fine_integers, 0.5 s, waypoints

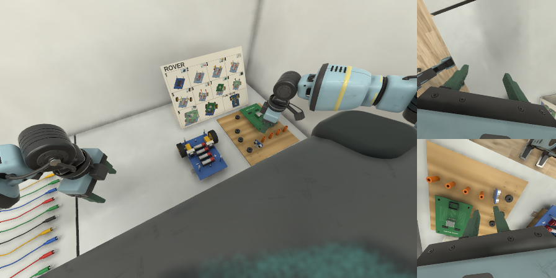R 415 -449 863, 4 3 -100, -54 84 0, 31. L 432 163 911, 1 0 -100, 88 -47 1, 78. Base. Camera 142 -34 1372, 52 -27 -81, -46 -89 0
41538,-44863,86305,-8648,29699,221,3065,43208,16300,91124,26933,16078,90,7782,0,0,0

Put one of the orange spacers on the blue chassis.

40490,-46270,83725,-7823,30426,-42,2765,43214,16292,91125,26935,16078,94,7782,2,9,3
